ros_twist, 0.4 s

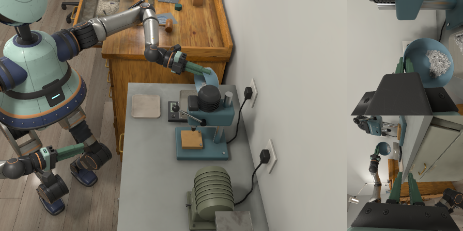R 392 -74 56, 21 95 -22, -3 -21 -98, 16. L 552 431 220, 91 40 -11, -7 -10 -99, 5. Camera 1090 -424 1075, -42 52 -74, 73 68 7

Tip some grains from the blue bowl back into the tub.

right_twist: {linear: {x: 0.000, y: 0.000, z: 0.000}, angular: {x: 0.00, y: 0.00, z: 0.00}}
right_gripper: {position: 0.016}
left_twist: {linear: {x: -0.002, y: -0.005, z: -0.001}, angular: {x: 0.07, y: -0.02, z: 0.00}}
left_gripper: {position: 0.000}
